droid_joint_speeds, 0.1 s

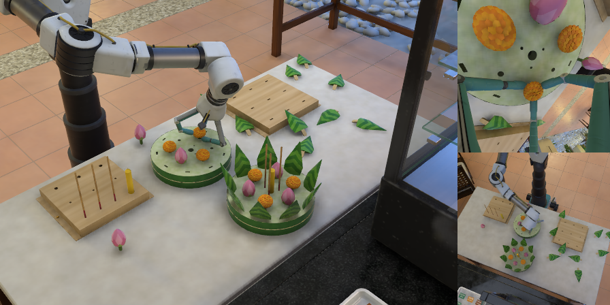R joints 75 -1 -99 70 103 -86 -110, 449 127 39, -44 -2 -90, -90 1 44, 32, tips 0 -22 167, 20 11 166, -19 11 166. Torso joints 456. Base. Camera 1524 -712 1056, -58 52 -62, 67 74 -1

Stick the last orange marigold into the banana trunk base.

[0.00, 0.00, 0.00, 0.00, 0.00, 0.00, 0.00, 0.83, 0.000, -0.039, 0.016, 0.040, 0.020, 0.020, -0.040, 0.020, 0.020, 0.000, 0.000, 0.000, 0.00]
